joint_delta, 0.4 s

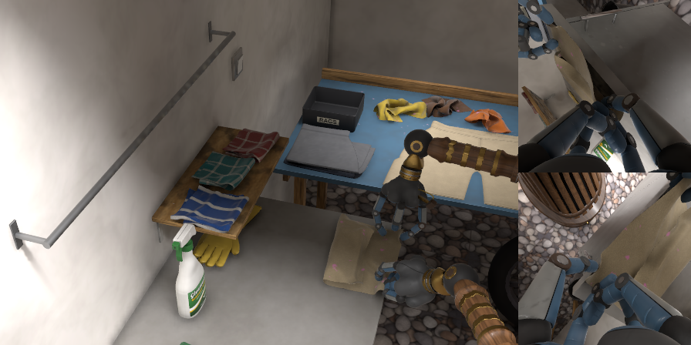R joints -20 -26 29 115 32 -88 -7, 375 -276 931, 10 33 -94, 99 0 10, 38, tips 0 -30 175, -25 0 113, 0 27 179, 16 0 147. L joints -76 -31 7 109 -38 -41 80, 365 -63 940, 64 -44 -63, -70 1 -72, 0, tips 0 3 174, -25 0 113, -1 -15 180, 16 0 147. Torso joints 665. Base. Camera 279 1205 2206, 27 -76 -59, -95 -32 -1

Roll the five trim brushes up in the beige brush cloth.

R500500500501500500500484t500509506i499500501m500491500r504500496 Lt500498499i499500501m501511494r504500496
